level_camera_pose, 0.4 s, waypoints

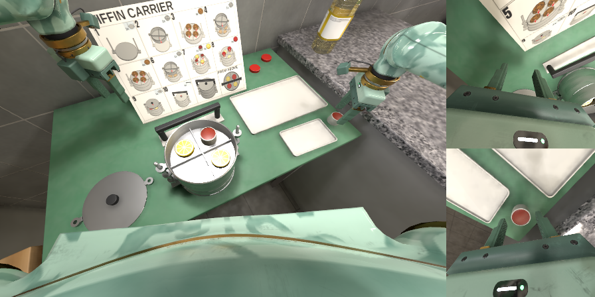R 399 390 338, 0 100 0, 29 0 96, 60. L -299 294 319, 0 100 0, 96 0 -29, 52. Base. Camera 435, 0 89 46, 100 0 0
R600598334500600500529500596060 L425573330500600500596500471052 B500500500

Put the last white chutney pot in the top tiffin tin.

R600601335500600500529500596060
